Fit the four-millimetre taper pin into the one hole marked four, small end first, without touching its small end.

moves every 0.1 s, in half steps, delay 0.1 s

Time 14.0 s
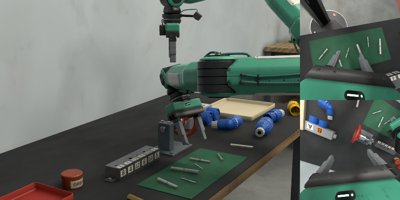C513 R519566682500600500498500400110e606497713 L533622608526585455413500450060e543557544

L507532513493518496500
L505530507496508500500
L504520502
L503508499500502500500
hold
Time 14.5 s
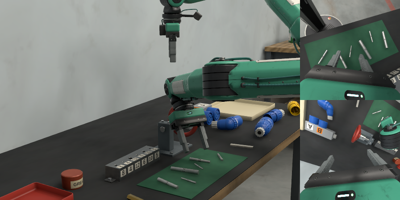C513 R519566681500600500498500400110e606497713 L534629610524583449409500458060e546560551

hold
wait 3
L505496496
hold
L502496496
hold
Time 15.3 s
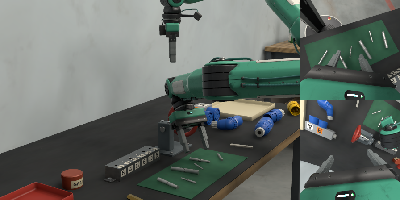C513 R519566681500600500498500400110e606497713 L535628610523583449409500459060e545560550

hold
L503508495500500500460
L503518490500502500460
L502524488500502500460
L501526489502502501479
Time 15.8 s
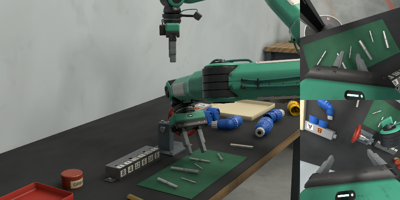C513 R519566681500600500498500400110e606497713 L535631609523583449409500459029e545561550

L502524492502502501500
L502520492500502500500
L503514495
L501510498
L501504498
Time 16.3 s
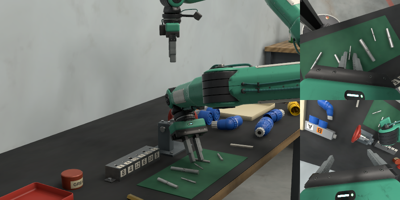C513 R519566681500600500498500400110e606497713 L534637608523583449408500460018e546565549

hold
hold
hold
L502500501500498500500
L501504503499496502500
L502506501501494503500
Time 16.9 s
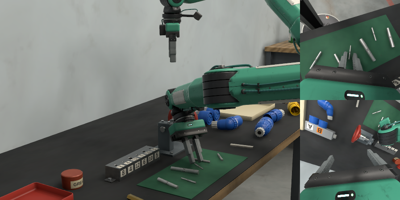C513 R519566681500600500498500400110e606497713 L534638608523583449409500459018e546566550

L501504498
L499504497
L501504498
L504504497
L503498499
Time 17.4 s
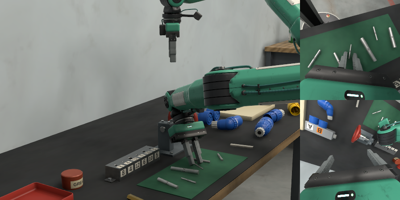C513 R519566681500600500498500400110e606497713 L534639608523583450409499457018e546566550

hold
hold
L502498496
hold
hold
L502498496500500500481
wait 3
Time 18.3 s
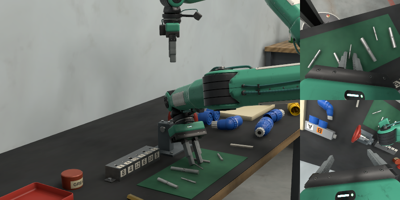C513 R519566681500600500498500400110e606497713 L534639608523583450409500457018e546566550

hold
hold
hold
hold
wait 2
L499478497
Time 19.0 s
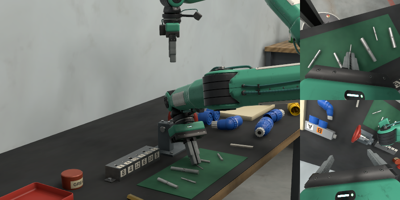C513 R519566681500600500498500400110e606497713 L534639608523583449410500457004e546566550

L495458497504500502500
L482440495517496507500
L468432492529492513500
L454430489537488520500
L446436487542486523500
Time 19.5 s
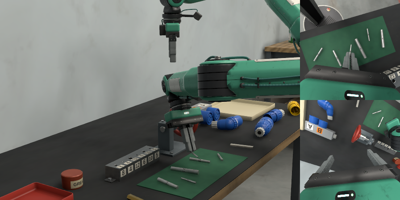C513 R519566681500600500498500400110e606497713 L529626607519591463411499454004e542558541

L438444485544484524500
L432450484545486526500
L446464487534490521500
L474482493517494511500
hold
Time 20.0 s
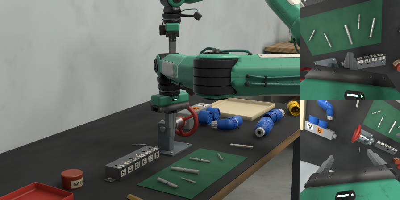C513 R519566681500600500498500400110e606497713 L513614604501600498417500444000e536550516

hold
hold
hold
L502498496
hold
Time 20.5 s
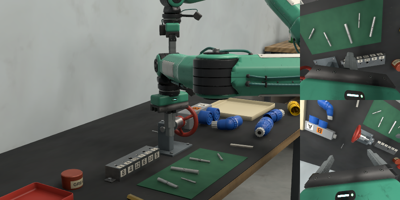C513 R519566681500600500498500400110e606497713 L513614604500600499417500444000e536550515

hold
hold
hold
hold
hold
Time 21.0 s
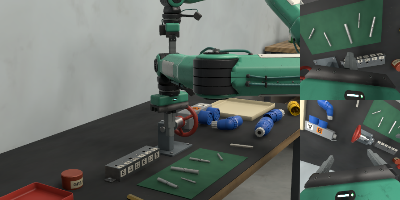C513 R519566681500600500498500400110e606497713 L513614604500600499417500444000e536550515

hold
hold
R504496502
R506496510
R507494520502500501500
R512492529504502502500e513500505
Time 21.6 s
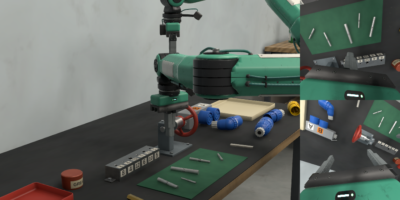C513 R519566683500600500498500400110e607497713 L513614604500600499417500444000e536550515

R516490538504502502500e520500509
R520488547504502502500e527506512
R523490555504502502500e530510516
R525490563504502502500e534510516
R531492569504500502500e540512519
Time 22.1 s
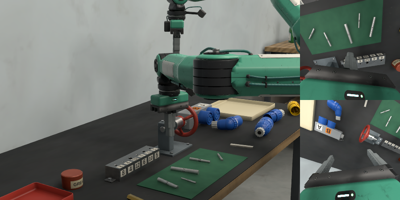C513 R524564698498600503497503400110e616499718 L513614604500600499417500444000e536550515

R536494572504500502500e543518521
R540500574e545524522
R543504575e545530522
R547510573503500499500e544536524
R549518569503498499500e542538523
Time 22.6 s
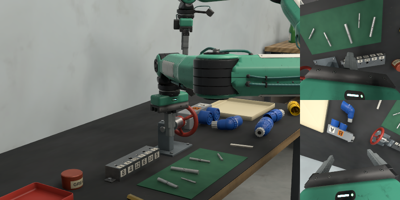C513 R535565718496600505496504400110e630507724 L513614604500600499417500444000e536550515

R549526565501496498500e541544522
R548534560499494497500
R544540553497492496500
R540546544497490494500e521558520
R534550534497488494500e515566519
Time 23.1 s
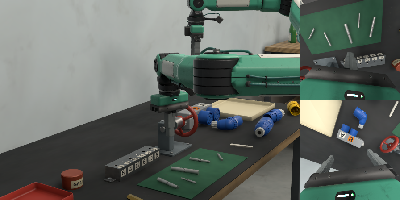C513 R545574733498600503502503400110e639518729 L513614604500600499417500444000e536550515

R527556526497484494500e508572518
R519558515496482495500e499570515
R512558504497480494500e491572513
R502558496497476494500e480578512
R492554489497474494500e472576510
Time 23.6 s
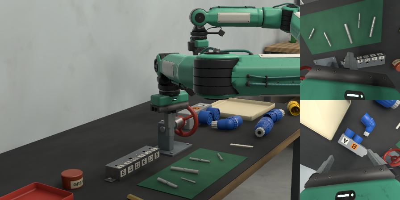C513 R550589738503600499518498402110e642535733 L513614604500600499417500444000e536550515

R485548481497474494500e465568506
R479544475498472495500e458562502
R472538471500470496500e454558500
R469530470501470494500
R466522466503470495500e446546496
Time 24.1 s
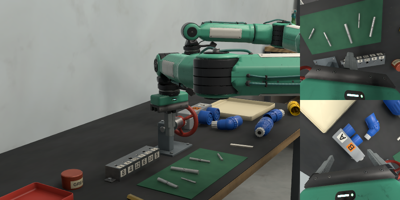C513 R543603732510599498545494411110e631554734 L513614604500600499417500444000e536550515

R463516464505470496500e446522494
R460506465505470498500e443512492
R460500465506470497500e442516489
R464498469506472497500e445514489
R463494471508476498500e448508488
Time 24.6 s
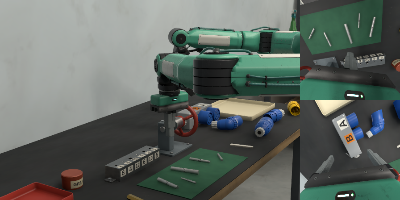C513 R532605723514599506567495426110e617558732 L513614604500600499417500444000e536550515

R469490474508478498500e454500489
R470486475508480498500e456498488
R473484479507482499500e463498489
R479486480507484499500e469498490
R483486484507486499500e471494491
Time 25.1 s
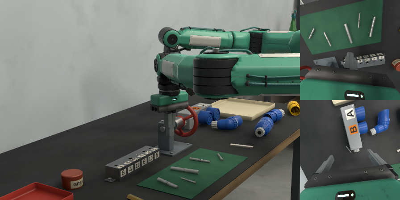C513 R525603718514598515579498438110e609558730 L513614604500600499417500444000e536550515

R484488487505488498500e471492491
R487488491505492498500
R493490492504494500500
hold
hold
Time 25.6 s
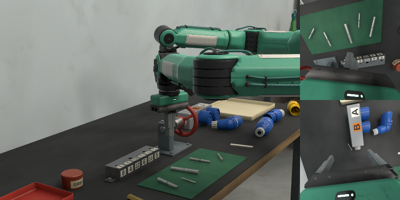C513 R521601715513597520584500445110e604557728 L513614604500600499417500444000e536550515

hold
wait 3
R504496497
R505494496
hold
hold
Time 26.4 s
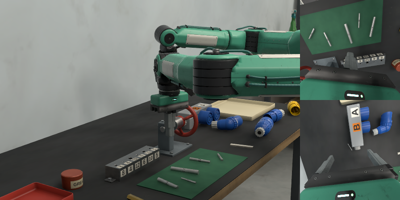C513 R521601715513597520584500445110e604557728 L513614604500600499417500444000e536550515

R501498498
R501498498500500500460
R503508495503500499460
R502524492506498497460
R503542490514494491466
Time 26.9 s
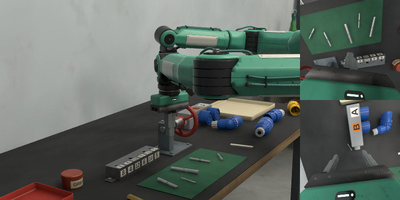C513 R521603714514596522584500446060e603557728 L513614604500600499417500444000e536550515

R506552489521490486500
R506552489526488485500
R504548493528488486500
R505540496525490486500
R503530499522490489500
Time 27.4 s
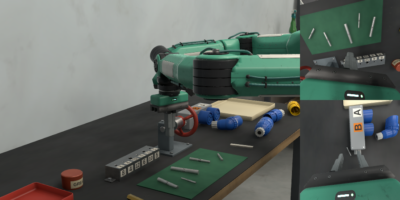C513 R522616713523588542588500453044e597561725 L513614604500600499417500444000e536550515

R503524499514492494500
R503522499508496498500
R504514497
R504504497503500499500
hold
